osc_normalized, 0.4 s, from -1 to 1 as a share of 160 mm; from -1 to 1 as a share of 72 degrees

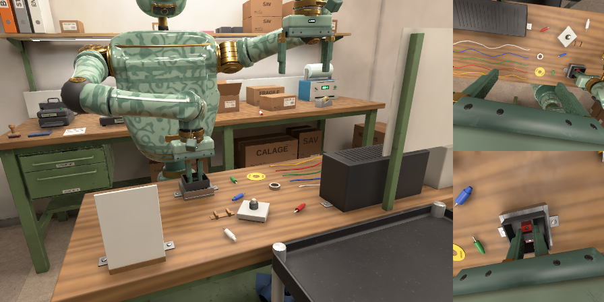R 437 51 37, 0 0 -100, 14 -99 0, 17. L 481 346 335, 0 0 -100, 0 -100 0, 110. Camera 1158 4 361, -93 18 -32, 20 98 -3

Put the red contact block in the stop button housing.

[-0.014, 0.008, -0.018, 0.000, 0.000, 0.000, 1.00, 0.005, -0.005, 0.000, 0.000, 0.000, 0.000, -1.00]
